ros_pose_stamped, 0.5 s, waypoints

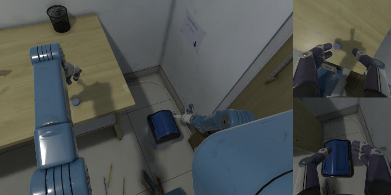R 668 -391 425, 73 8 -68, -7 -98 -18, 49, tips 0 -33 145, 12 33 147, -12 32 146. L 738 156 881, 33 -4 -94, 42 -89 19, 50, tips 0 34 146, 12 -33 146, -12 -33 146. Camera 249 102 1500, 46 -27 -85, -38 -92 9
right_pose: {position: {x: 0.6676, y: -0.3910, z: 0.4250}, orientation: {x: -0.915, y: 0.067, z: -0.392, w: 0.070}}
right_gripper: {position: 0.0488}
right_thumb: {thumb_x: 0.0000, thumb_y: -0.0334, thumb_z: 0.1450}
right_index: {index_x: 0.0115, index_y: 0.0327, index_z: 0.1467}
right_middle: {middle_x: -0.0115, middle_y: 0.0324, middle_z: 0.1462}
left_pose: {position: {x: 0.7379, y: 0.1560, z: 0.8811}, orientation: {x: 0.959, y: 0.228, z: 0.158, w: 0.060}}
left_gripper: {position: 0.0504}
left_thumb: {thumb_x: 0.0000, thumb_y: 0.0344, thumb_z: 0.1457}
left_index: {index_x: 0.0115, index_y: -0.0329, index_z: 0.1461}
left_middle: {middle_x: -0.0115, middle_y: -0.0333, middle_z: 0.1463}

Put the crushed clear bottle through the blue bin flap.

finished: true
